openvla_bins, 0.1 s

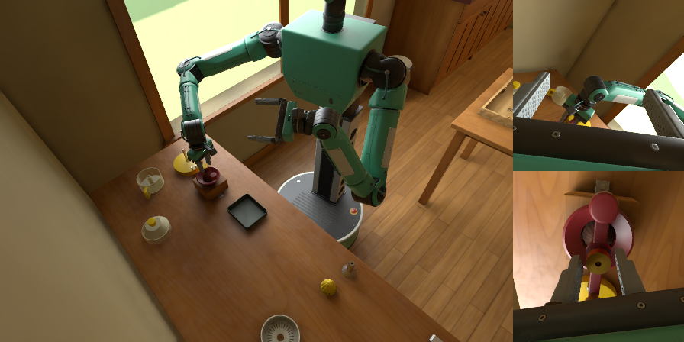R -221 -22 1329, 8 65 76, -53 67 -52, 38. L -2 -156 936, -95 -11 29, 18 -95 25, 110. Base. Camera 1126, -8 -65 -76

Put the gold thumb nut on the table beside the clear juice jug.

128 128 128 128 128 128 35 128 128 128 128 128 128 255 128 128 128
